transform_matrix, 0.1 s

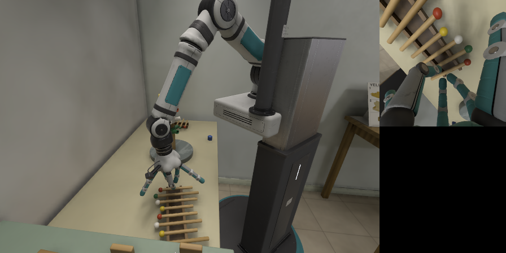R 83 480 81, -7 -14 -99, 88 -47 0, 18, tips 0 -17 147, 113 -37 129, 10 14 147, -10 14 147, -113 -37 129. Base. Camera -415 747 576, 75 -52 -41, -57 -82 0
matrix: 0.463 0.883 -0.072 0.083 0.872 -0.468 -0.140 0.480 -0.157 0.002 -0.988 0.081; gripper: 0.018; thumb: 0.000 -0.017 0.147; index: 0.113 -0.037 0.129; middle: 0.010 0.014 0.147; ring: -0.010 0.014 0.147; little: -0.113 -0.037 0.129
base: 0.000 0.000 0.000

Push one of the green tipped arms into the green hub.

matrix: 0.463 0.883 -0.072 0.083 0.872 -0.469 -0.140 0.480 -0.158 0.002 -0.988 0.073; little: -0.113 -0.037 0.130
